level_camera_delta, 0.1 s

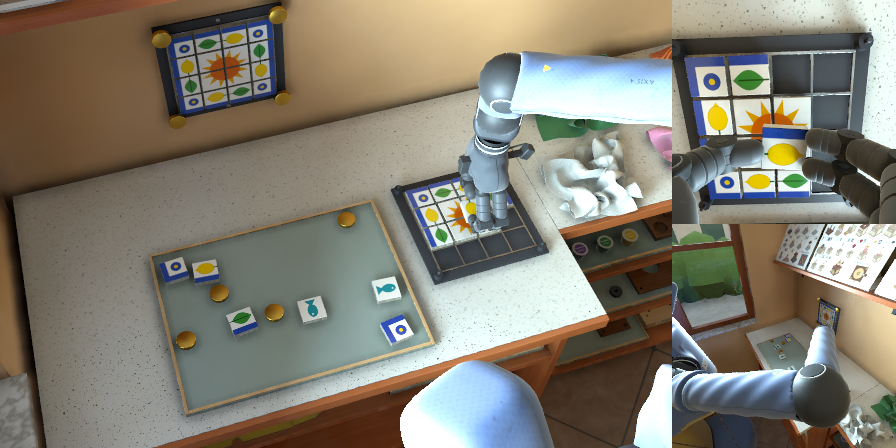R 275 1301 979, -1 100 0, 22 0 -97, 36, tips 0 -30 159, 15 29 160, -15 28 161. Base. Camera 1358, 1 81 59, 100 -1 0

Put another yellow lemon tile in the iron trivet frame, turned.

R544509507501495499485t500508497i500493497m500493498 B500500500
